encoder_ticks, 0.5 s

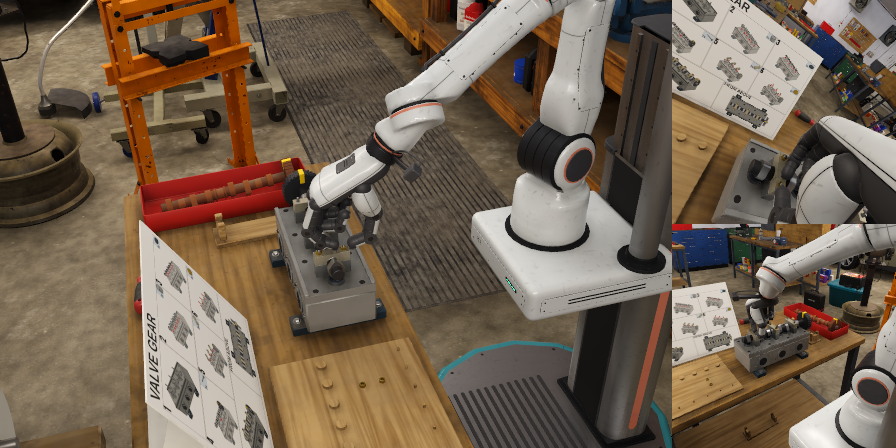R joints -16 -13 131 -43 39 43, 515 85 151, -2 0 -100, 97 -23 -2, 2, tips 24 49 155, 25 84 157, 9 61 105, -14 57 93, -30 56 84. Torso joints 472. Base. Camera 758 1172 958, -17 -81 -56, -97 24 -5
1860,1901,3543,1562,2494,2533,2,24,49,155,25,84,157,9,61,105,-14,57,93,-30,56,84,472,0,0,2048

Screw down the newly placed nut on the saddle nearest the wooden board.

1961,1888,3556,1980,2372,1942,2,24,49,155,25,83,156,9,62,105,-14,57,94,-30,56,84,472,0,0,2048
